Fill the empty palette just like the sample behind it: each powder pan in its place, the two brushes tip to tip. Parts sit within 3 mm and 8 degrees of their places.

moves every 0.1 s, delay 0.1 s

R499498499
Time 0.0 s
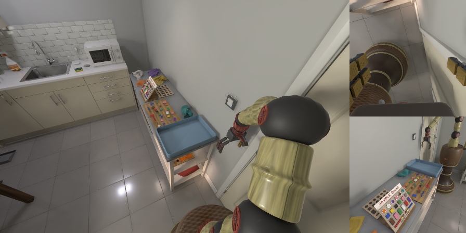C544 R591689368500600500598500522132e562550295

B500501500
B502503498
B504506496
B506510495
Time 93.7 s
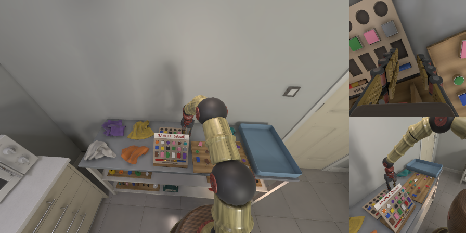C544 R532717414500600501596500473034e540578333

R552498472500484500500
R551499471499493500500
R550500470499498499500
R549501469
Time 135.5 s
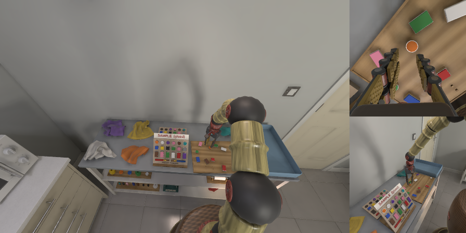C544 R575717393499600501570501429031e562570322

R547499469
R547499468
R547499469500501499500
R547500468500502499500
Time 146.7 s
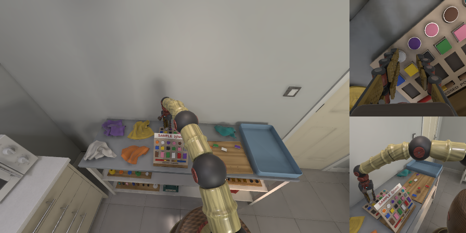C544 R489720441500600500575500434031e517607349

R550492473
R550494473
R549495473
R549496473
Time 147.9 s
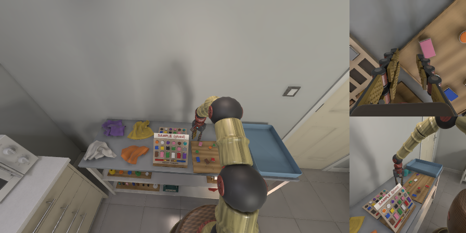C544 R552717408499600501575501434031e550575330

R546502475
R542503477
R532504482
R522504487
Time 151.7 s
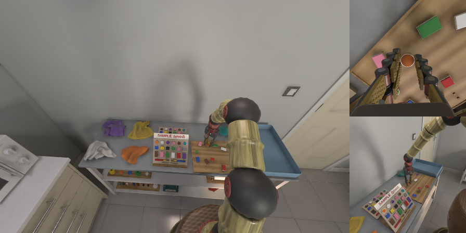C544 R567720400500600500575500434024e557575328

R451494523
R451494522
R451495522
R451496522
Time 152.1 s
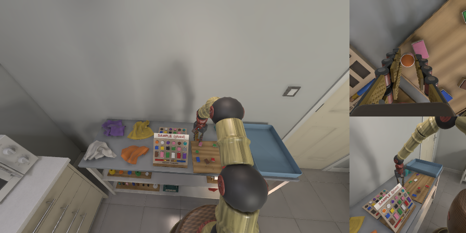C544 R544718411501600499575499434024e545578333

R451497523
R451497524
R451499522
R451499522
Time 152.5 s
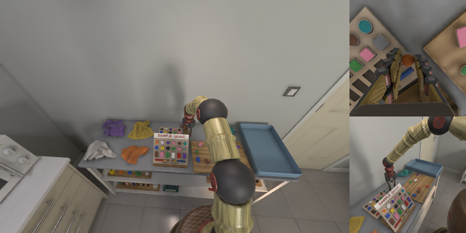C544 R526718420501600499575499434024e537583337

R452499522
R452499523
R452500523
R452501523
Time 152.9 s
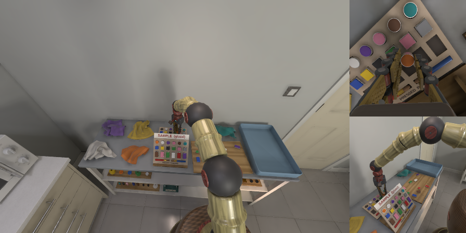C544 R506718430501600499575499434024e526591342

R452501523
R453502523
R456503521
R460504519
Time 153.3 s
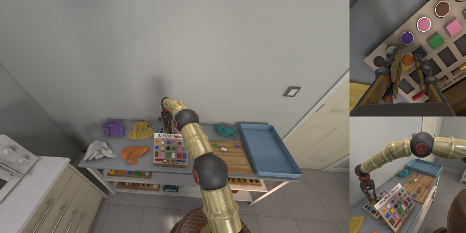C544 R483720441501600499575499434024e513609349

R469504514
R479504509
R490501504
hold
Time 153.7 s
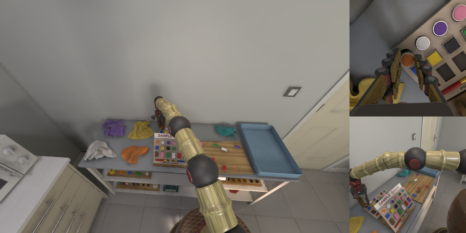C544 R474722445500600499575499434024e509619351

hold
hold
hold
hold
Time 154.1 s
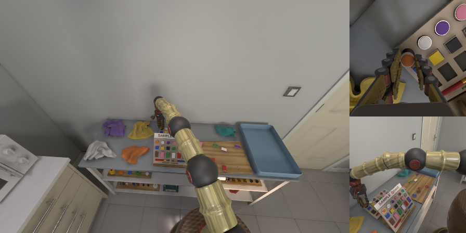C544 R473722446500600500575500434024e508620351

R502499499
R503498499
R503498498
hold
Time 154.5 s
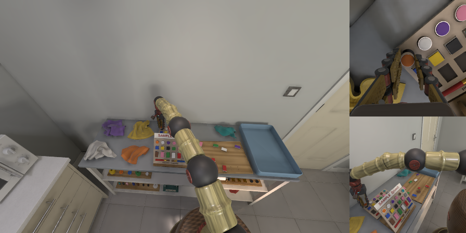C544 R474722446500600500575500434024e509620351

hold
hold
R501504499
R501510499
R502512498
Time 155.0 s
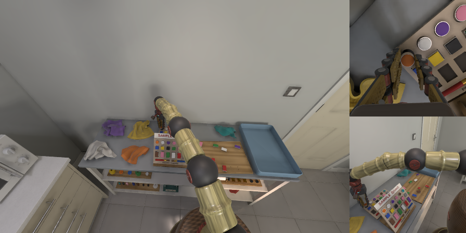C544 R473723446500600500575500434024e508621352

R502508498501500500500
R502503498
hold
hold
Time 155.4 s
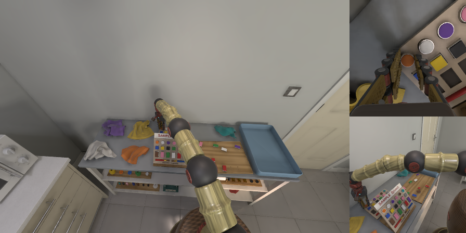C544 R474727446500600500575500434024e508623352

R501499498500500500510
R501499498500500500507
hold
hold
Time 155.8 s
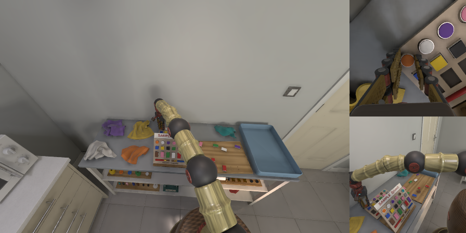C544 R473727446500600500575500434025e508623352

hold
hold
hold
hold
R501488498
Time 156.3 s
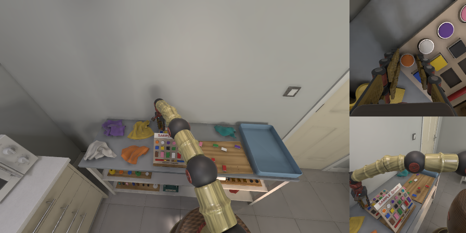C544 R473727446500600500575500434031e508623352

R504478498
R515477495500499500500
R529485490500498500500
R542491486500498501500
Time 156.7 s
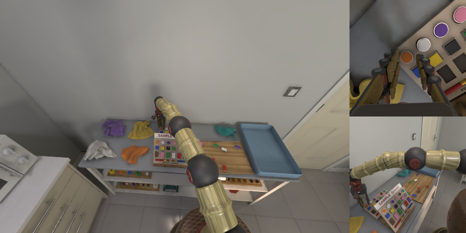C544 R476722445501600500576500435031e510617351

R550491484500497501500
R555493483500497500500
R555494482500497499500
R555495482499497499500
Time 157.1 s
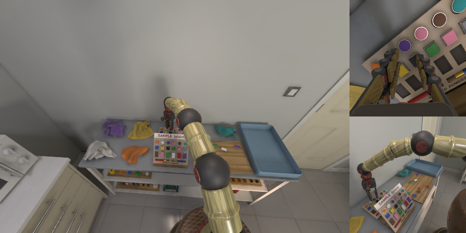C544 R495719439499600501578501438031e520602347

R554495483499497500500
R555496483499497500500
R555496483500497499500
R555496483500497499500
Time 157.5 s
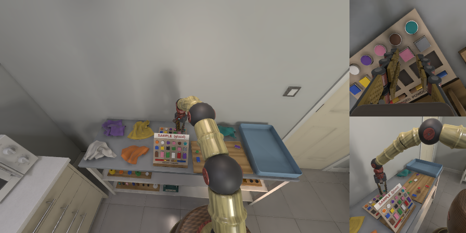C544 R520718432499600500581501442031e534590343

R554496483500497500500
R554497482499496500500
R554497483499496499500
R554498483500497499500
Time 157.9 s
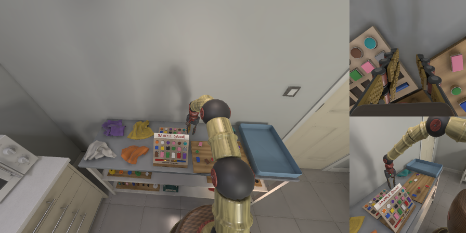C544 R542717425499600500584501446031e545584339

R554498483500497499500
R554498482500497499500
R554498482500497499500
R554499482499497499500
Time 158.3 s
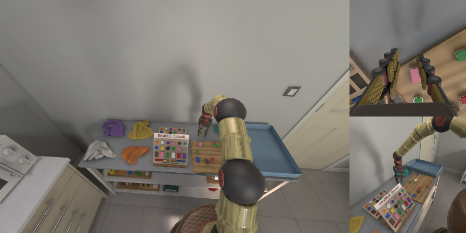C544 R562717419500600501586501450031e554582336

R553498483499497499500
R553499483500497500500
R553499482500497500500
R553500482500497499500
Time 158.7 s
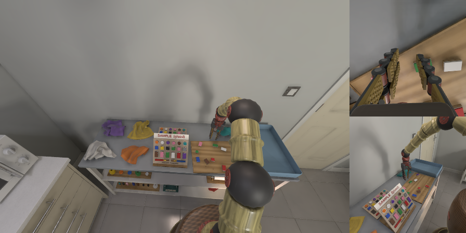C544 R585717412499600500589501453031e566580333

R553500482500497499500
R553500482500497499500
R552500483500497499500
R549501484500497499500
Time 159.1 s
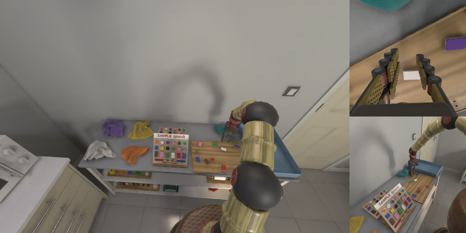C544 R610718404499600500591501458031e580582329

R545502485500497499500
R535503488500498499500
R524503491
R511501495500499499500
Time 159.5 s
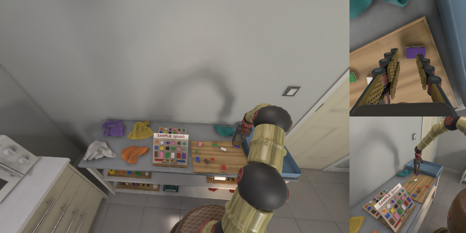C544 R627720399499600500592501461031e588584328

R503498498
hold
hold
hold
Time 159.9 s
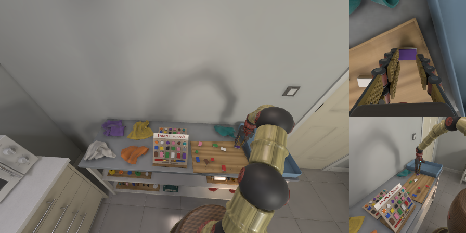C544 R629720398500600500593500462031e588584327

hold
R499498499
R498498499
hold
hold
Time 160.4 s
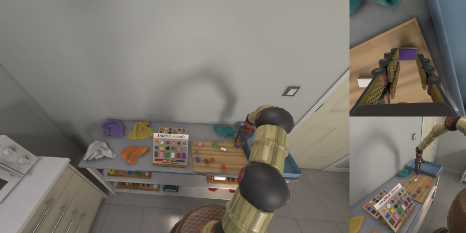C544 R629720398500600500592500462031e588584327

hold
R499498498500500500519
hold
hold
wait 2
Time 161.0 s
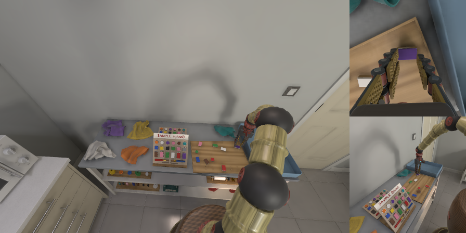C544 R629720398500600500592500462039e588584327

hold
hold
hold
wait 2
R500508499500501500500
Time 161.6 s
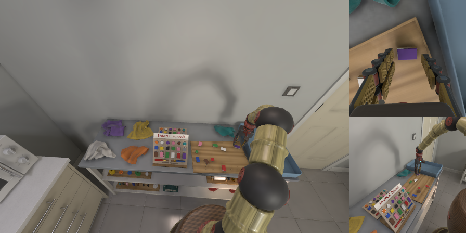C544 R629720398500600500592500462050e588584327

R500518499
R500519499
R500510499
R499502499
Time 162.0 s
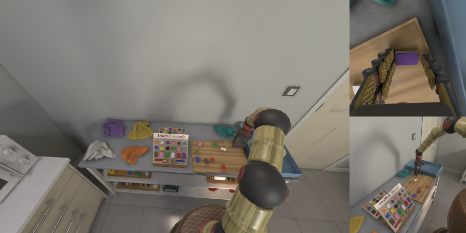C544 R629727398500600500592500461050e589589329

hold
R499498499
hold
R500498499500500500486
hold
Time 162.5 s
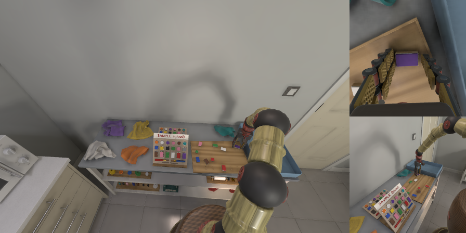C544 R629728398500600500592500461050e589589329

hold
hold
hold
hold
hold
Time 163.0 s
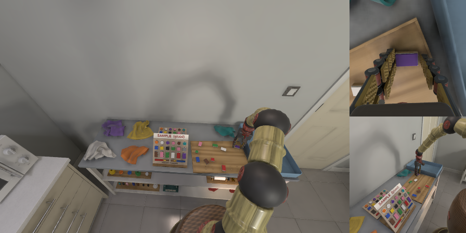C544 R629727398500600500592500461042e589589329

hold
R499496499500500500494
R499487499
R497478499500501500500
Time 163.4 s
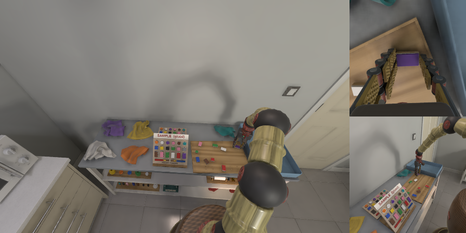C544 R629726398500600500592500461041e589588329

R486479501500504500500
R473486503500509500500
R459492507500513500500
R451492510500515500500
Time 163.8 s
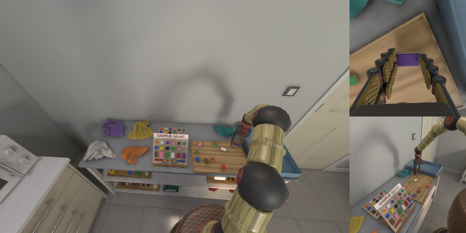C544 R621720400500600500588500453041e585584328

R447494510500516500500
R448494510500517500500
R448496509500517501500
R448496509500517501500
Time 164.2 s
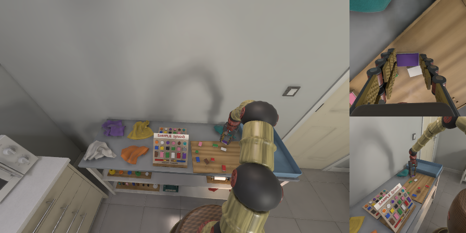C544 R598718405501600500572499431041e572579330

R447498509500517501500
R447497510500517501500
R448497510500517501500
R448498510501517500500
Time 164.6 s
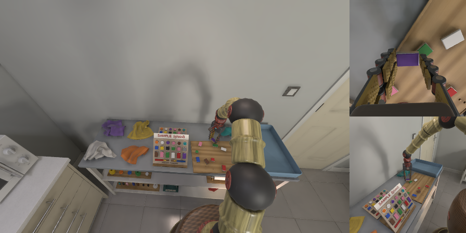C544 R576718409500600499553499415041e561578332

R448499509501517500500
R447499509500517501500
R447499510500517501500
R448501510500517501500
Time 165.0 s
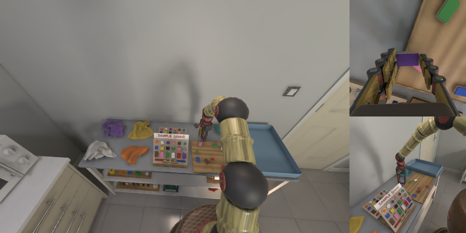C544 R554718414500600500530499405041e550580335

R448502509501517501500
R448501510501517501500
R451502509501516500500
R456504508500514500500
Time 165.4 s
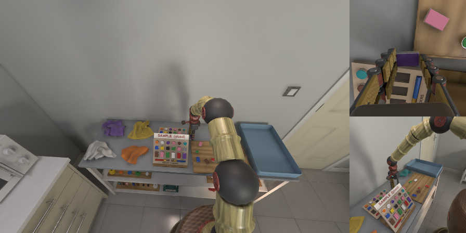C544 R533720418501600500506500400041e539583337

R466504506500511501500
R476504504500508501500
R488502502501504501500
hold
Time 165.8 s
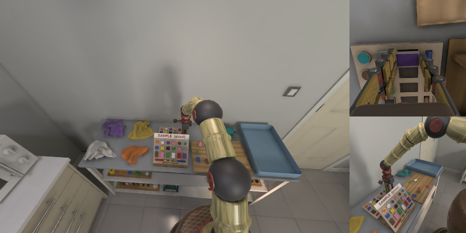C544 R522722420500600500494500400041e533586339

hold
hold
hold
hold
hold
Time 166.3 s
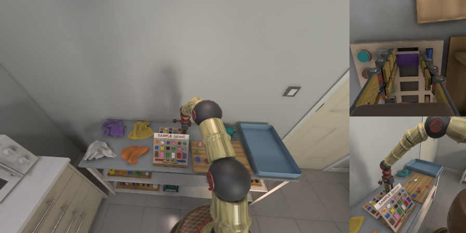C544 R522722420500600500494500400041e533586339

R502498499
hold
hold
Re499511502
hold
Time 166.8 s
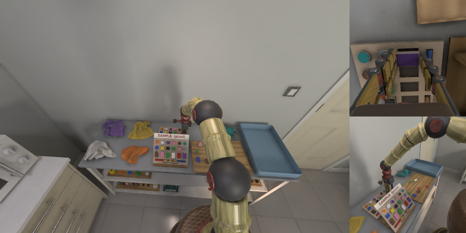C544 R522722420500600500494500400041e533586339

R501502499
R501508499
R501511498
R500510498
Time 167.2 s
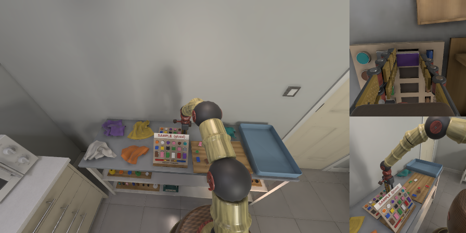C544 R522725420500600500494500400041e533589340

R500506499
hold
hold
R501499499500501500510
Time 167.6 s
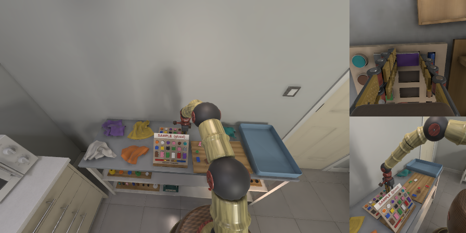C544 R522727420500600500494500400041e533589340

R501499499500501500504
hold
hold
hold
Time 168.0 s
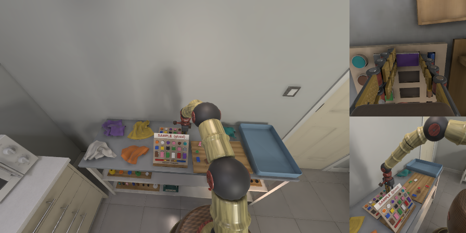C544 R522727420500600500493500400046e533590340

hold
hold
R501488499
R503478499
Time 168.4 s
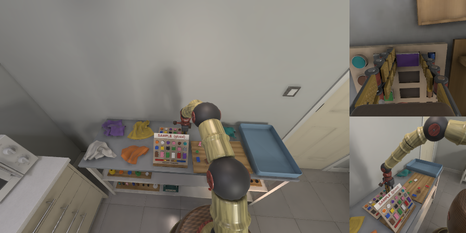C544 R522727420500600500493500400045e533590340

R514477499
R527486495
R539491489500501500500
R545492481500502500500
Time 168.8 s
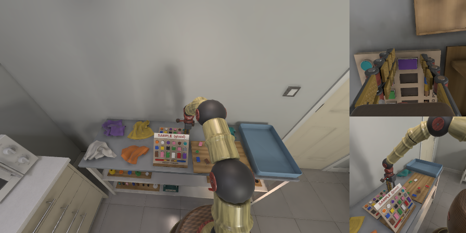C544 R532720418500600501492501400045e539583337

R546493473500502500500
R543493468500502500500
R540495465499502499500
R538496463499502499500
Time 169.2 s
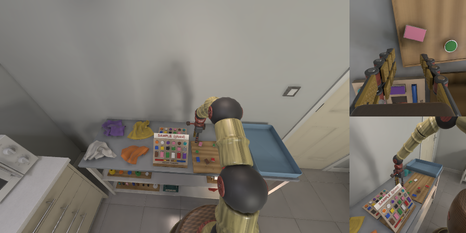C544 R550718406499600501489501401045e548575330

R537497461
R536497460500502500500
R534498458499502499500
R533498458499502499500
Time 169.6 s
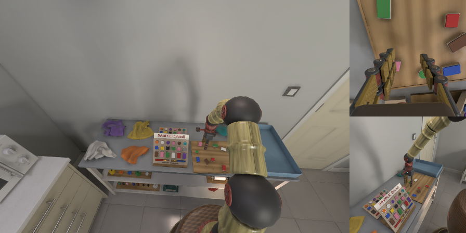C544 R565717390499600501487501401045e555569321

R532499457499502499500
R532499457
R531501456499502500500
R530501456
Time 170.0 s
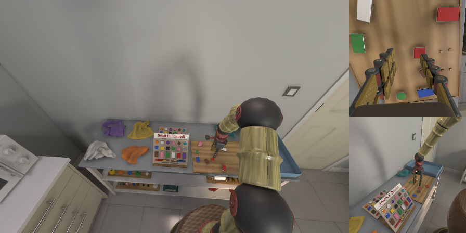C544 R579718372499600501484500401045e562564312

R528502458500502499500
R524503462
R518504470499501499500
R513505478
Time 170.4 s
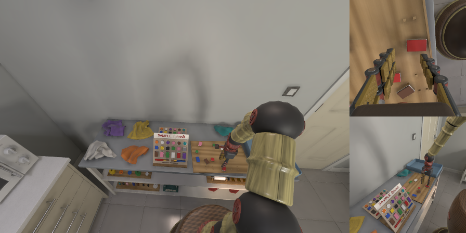C544 R588719358500600501482501402045e566562306

R507502489
hold
R499498499
hold
